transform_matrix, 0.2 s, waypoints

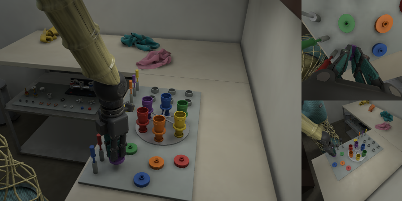R 546 -442 73, 0 0 -100, 21 -98 0, 11. Camera 392 -1030 627, 36 77 -53, 91 -42 0
matrix: 0.978 0.211 -0.001 0.546 0.211 -0.978 0.000 -0.442 -0.001 0.000 -1.000 0.073; gripper: 0.011

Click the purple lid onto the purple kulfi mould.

matrix: 0.977 0.213 -0.003 0.628 0.213 -0.977 0.001 -0.363 -0.002 -0.001 -1.000 0.144; gripper: 0.000
